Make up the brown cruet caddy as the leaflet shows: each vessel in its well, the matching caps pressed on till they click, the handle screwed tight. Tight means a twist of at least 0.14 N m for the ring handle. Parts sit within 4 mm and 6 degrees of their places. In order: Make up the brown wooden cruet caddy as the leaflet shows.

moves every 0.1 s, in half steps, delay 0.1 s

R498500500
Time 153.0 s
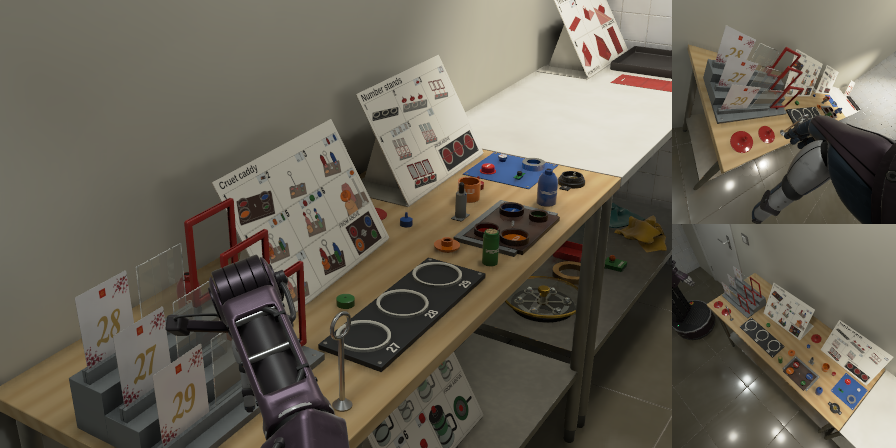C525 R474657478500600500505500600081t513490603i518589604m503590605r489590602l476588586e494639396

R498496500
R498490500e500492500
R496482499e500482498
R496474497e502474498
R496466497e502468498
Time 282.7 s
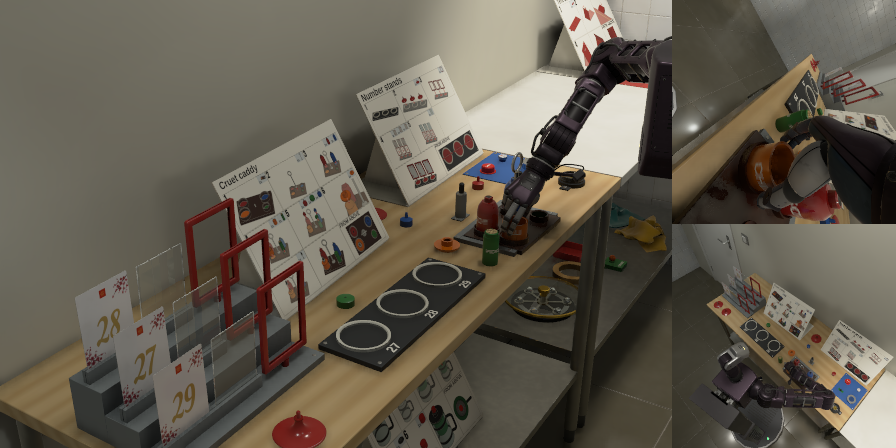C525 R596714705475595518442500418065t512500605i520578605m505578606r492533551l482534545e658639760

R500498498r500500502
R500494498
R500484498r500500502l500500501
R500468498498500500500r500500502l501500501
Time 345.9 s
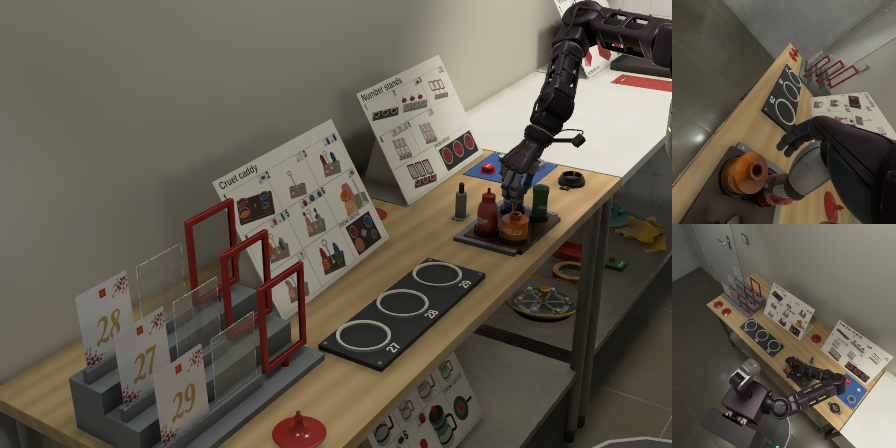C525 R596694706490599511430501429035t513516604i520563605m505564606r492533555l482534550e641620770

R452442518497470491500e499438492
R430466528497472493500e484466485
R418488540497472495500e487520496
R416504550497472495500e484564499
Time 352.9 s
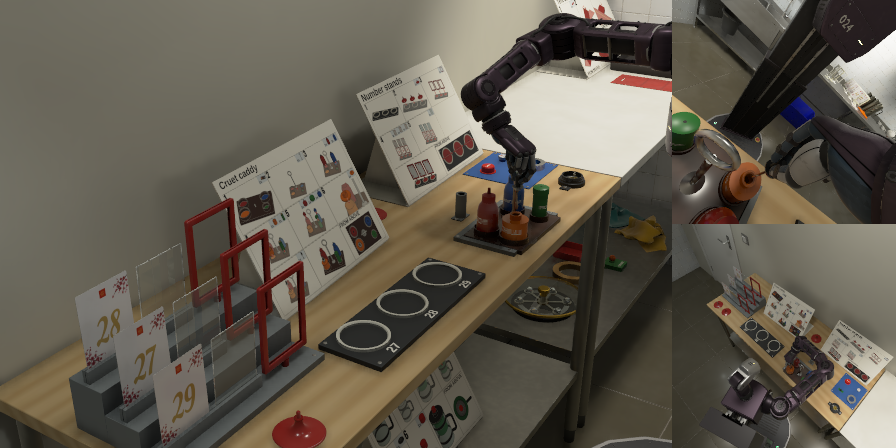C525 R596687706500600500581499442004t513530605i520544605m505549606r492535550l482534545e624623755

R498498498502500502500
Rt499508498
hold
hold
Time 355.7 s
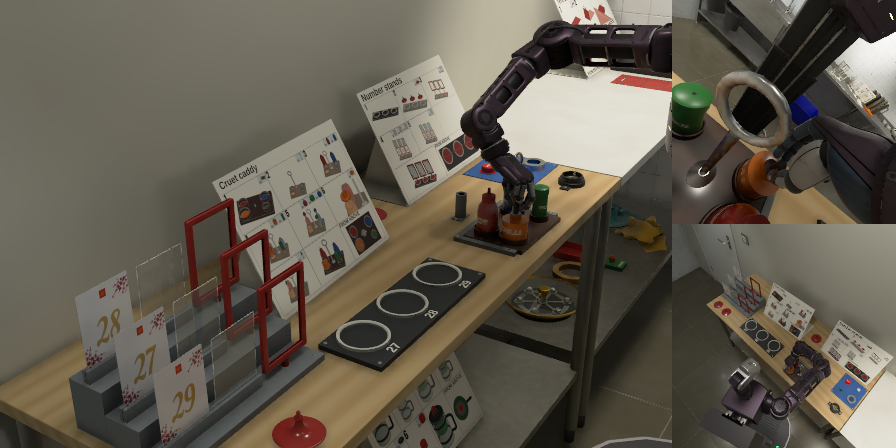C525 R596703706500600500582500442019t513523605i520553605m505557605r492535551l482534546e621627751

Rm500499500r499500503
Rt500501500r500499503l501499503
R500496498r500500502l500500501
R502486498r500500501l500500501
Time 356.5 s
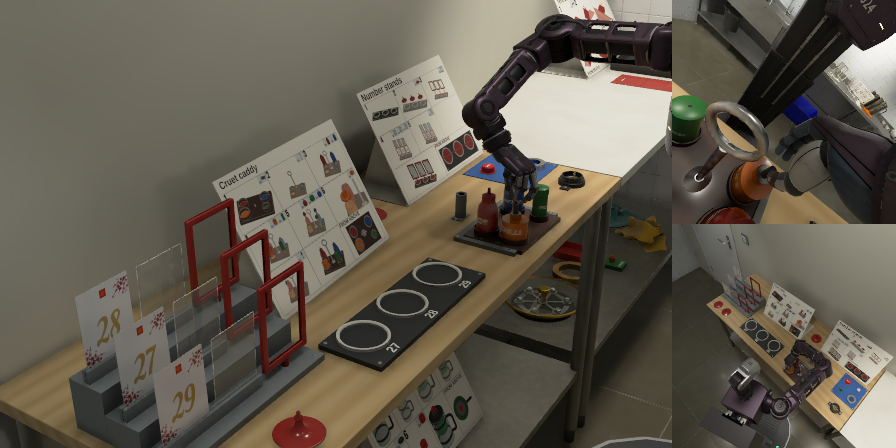C525 R597696706499600500582500442021t513523604i520556605m505557605r492534556l482533550e622624752

R556414471e522436522
R558420470
R552432473
R536452480
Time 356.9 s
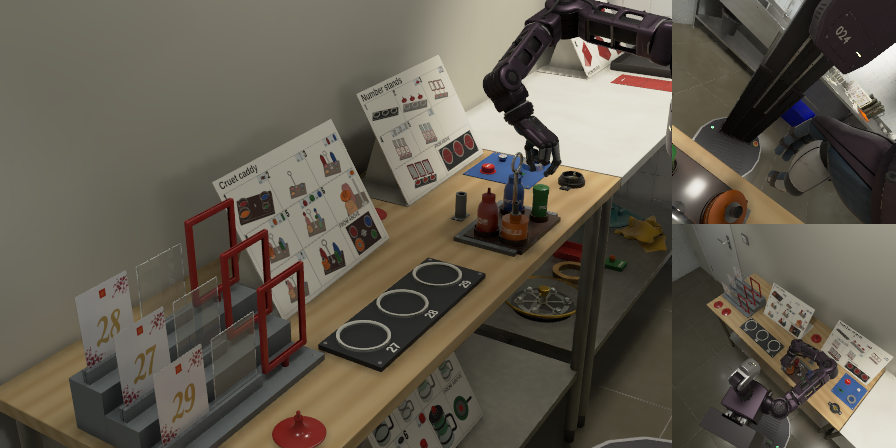C525 R608679701499600500582501442021t513523604i520556605m505557605r492534556l482533550e627612757

R524470488
R514484492
hold
hold
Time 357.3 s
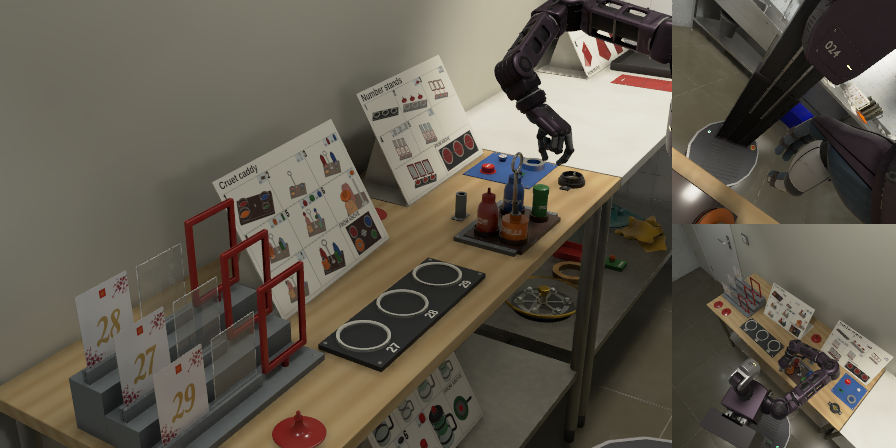C525 R612673699499600500582500442021t513523604i520556605m505557605r492534556l482533550e629608759

hold
hold
hold
hold
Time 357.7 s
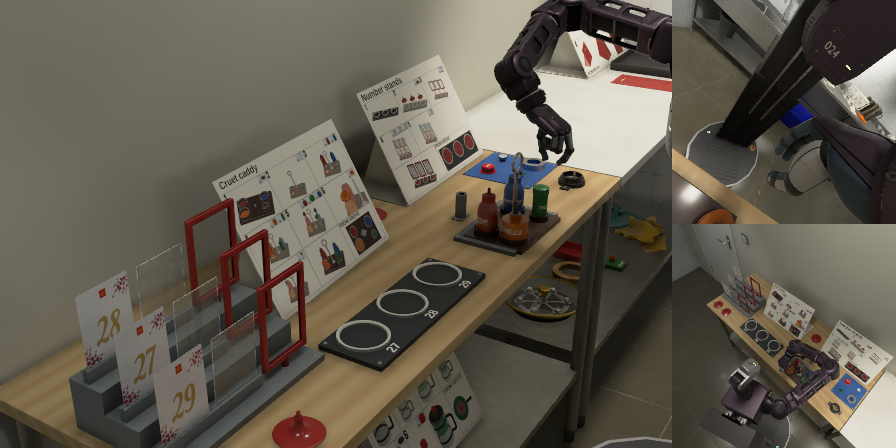C525 R612674699500600500582500442021t513523604i520556605m505557605r492534556l482533550e629608759

hold
hold
hold
hold
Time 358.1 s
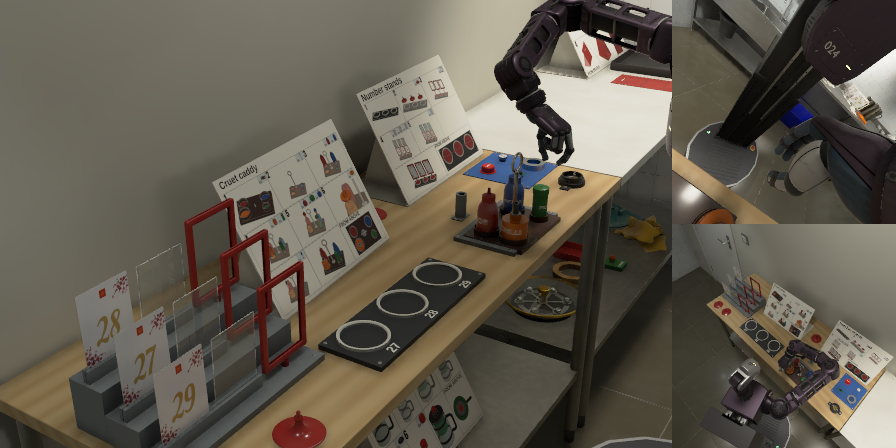C525 R612674699500600500582500442021t513523604i520556605m505557605r492534556l482533550e629608759

done
